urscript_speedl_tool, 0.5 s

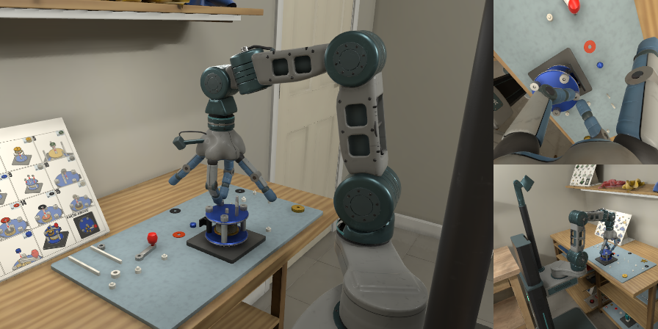R -51 394 930, 0 100 0, 34 0 94, 10, tips 0 -14 157, 124 0 138, 0 14 157, -124 0 138. Base. Camera 507, 1 32 95, 100 -2 0

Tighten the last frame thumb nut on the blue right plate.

speedl(in_tool([0.000, 0.000, 0.000, -0.01, 0.00, -2.25]), a=5)
rq_move(239)
set_thumb([0.000, 0.000, 0.000])
set_index([0.000, 0.000, 0.000])
set_middle([0.000, 0.000, 0.000])
set_ring([0.000, 0.000, 0.000])
set_base([0.000, 0.000, 0.000])
